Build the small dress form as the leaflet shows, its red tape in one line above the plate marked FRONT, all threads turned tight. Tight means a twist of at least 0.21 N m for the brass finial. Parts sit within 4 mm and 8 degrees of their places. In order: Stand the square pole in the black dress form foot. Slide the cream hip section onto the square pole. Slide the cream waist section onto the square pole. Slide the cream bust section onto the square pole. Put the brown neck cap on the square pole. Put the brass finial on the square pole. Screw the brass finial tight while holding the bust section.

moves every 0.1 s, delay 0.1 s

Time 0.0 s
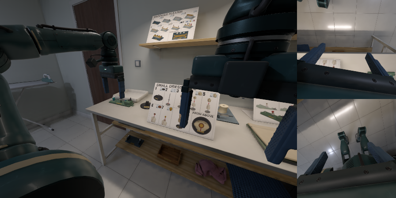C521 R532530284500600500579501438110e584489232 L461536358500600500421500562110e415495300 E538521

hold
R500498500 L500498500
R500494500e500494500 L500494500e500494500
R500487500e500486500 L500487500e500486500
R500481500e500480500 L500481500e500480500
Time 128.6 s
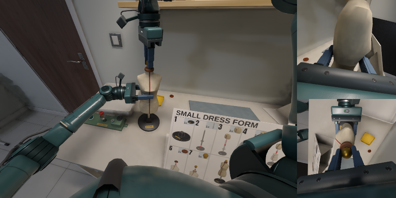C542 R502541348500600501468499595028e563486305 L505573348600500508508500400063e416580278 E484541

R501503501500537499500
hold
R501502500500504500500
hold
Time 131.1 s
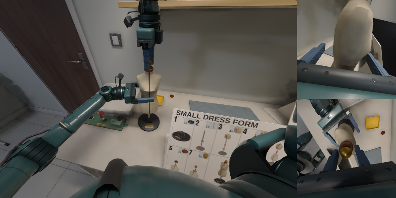C542 R502541349500600500531500595045e561483302 L505573349600500509509500400110e416581277 E484541

R500488500 L491500500
R501475499 L480500499
R506466496 L469500497
R515466491500501500526 L462499496
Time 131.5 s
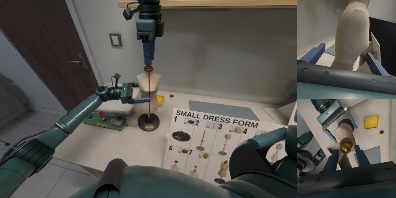C542 R502536348500600500530500595045e560482301 L501573348600500510510500400110e414581276 E484541

R531475484 L458500497
R543486477 L458500497
R549493474e552503484 L460500496
R546494475e550508485 L462500497
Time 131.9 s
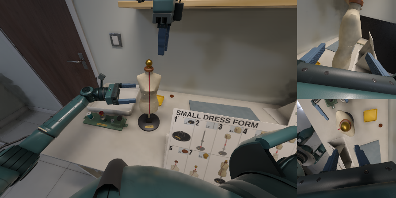C542 R516526341500600501531500595045e571479295 L482573347600500510510500400110e405580271 E484541

R537496480e540511490 L469500498
R526497486e528512495 L477500498
R514498493e514509500 L488500499
hold
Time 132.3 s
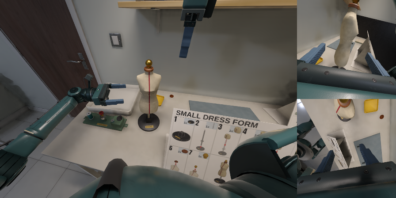C542 R530524333500600501531499595071e589483290 L470573345600500510510500400110e400579267 E484541

hold
hold
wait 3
L501500500
hold
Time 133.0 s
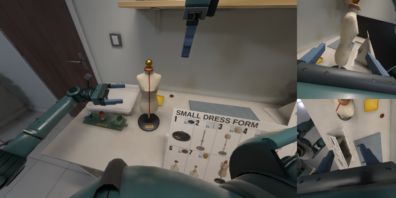C542 R530524333500600500531500595071e590484290 L470573346600500509509500400110e400579267 E484541

hold
hold
hold
hold
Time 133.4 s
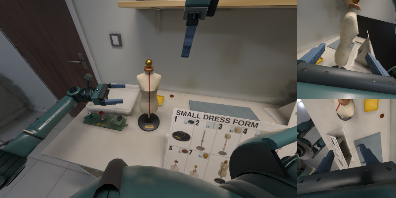C542 R530524333500600500531500595071e590484290 L471573346600500509509500400110e400579267 E484541

hold
hold
hold
hold
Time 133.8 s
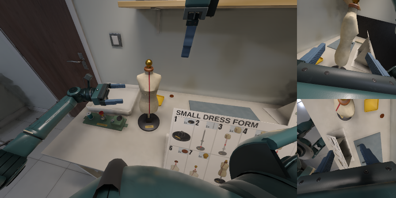C542 R530524333500600500531500595071e590484290 L471573346600500509509500400110e400579267 E484541

done
